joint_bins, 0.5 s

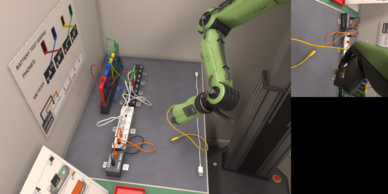R joints -28 39 115 -104 47, 179 -433 152, -67 -19 -71, 56 -76 -32, 0, tips 18 36 107, 19 55 108, 7 45 64, -10 42 56. Torso joints 925. Base. Camera 749 -415 824, -66 -18 -73, -26 96 0

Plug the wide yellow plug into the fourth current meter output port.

91 153 101 124 192 0 128 128 128 128 128 128 128 128 128 128 128 128 128 128 128 128
